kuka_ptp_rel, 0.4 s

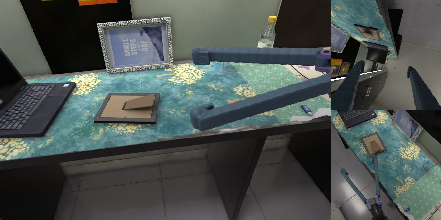R joints 29 57 110 74 85 5, 695 80 240, 24 96 -15, -97 23 -13, 190. Torso joints 271. Camera 309 185 481, 78 -6 -63, -12 -99 -5

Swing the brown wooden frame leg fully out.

PTP_REL {A1 -7.85, A2 -3.15, A3 -8.39, A4 -2.22, A5 -12.60, A6 15.43}
GRIP(158.0)
